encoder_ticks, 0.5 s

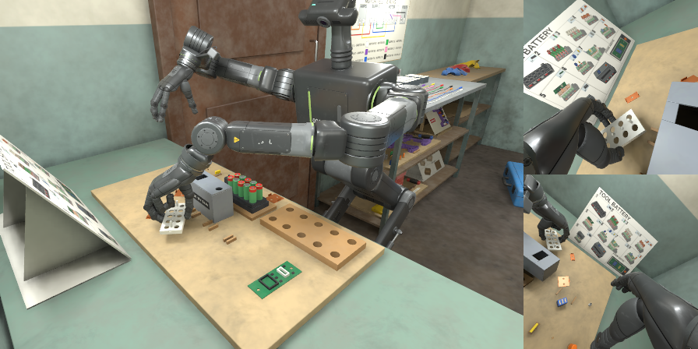R joints 122 64 -85 117 -99 86 -128, 488 -269 210, 0 0 -100, 100 0 0, 96, tips 15 -12 123, 21 106 124, 4 106 125, -13 107 122, -28 104 102. L joints 100 15 -88 63 82 -55 12, 672 -4 60, 0 0 -100, -78 63 0, 42, tips 15 -15 125, 23 -73 125, 6 -72 125, -10 -41 57, -22 -41 52. Torso joints 177. Base. Camera 952 608 468, -61 -67 -43, -74 68 -1
3437,2781,1083,3377,917,3022,597,96,15,-12,123,21,106,124,4,106,125,-13,107,122,-28,104,102,3185,2218,1045,2769,2984,1423,2179,42,15,-15,125,23,-73,125,6,-72,125,-10,-41,57,-22,-41,52,177,0,0,2048

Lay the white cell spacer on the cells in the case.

3436,2781,1082,3378,916,3021,597,96,15,-12,123,21,106,124,4,106,125,-13,107,122,-28,104,102,3288,2275,1042,2936,2951,1325,2397,28,16,-31,122,23,-66,124,6,-65,123,-11,-42,56,-21,-41,51,177,0,0,2048
